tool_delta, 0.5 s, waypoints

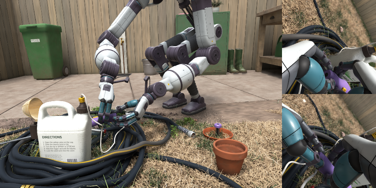R -188 331 912, -21 98 -4, 5 -3 -100, 27, tips 22 34 153, 31 82 154, 6 81 154. L -130 319 916, -98 20 -6, -16 -48 86, 25, tips 22 -39 152, 31 -83 154, 6 -86 154. Camera 494, -1 23 97, 100 4 0

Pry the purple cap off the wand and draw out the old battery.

R500500499500500500485t506546480i498469487m500484494 L500499478500500500485t506455479i498530489m501517494
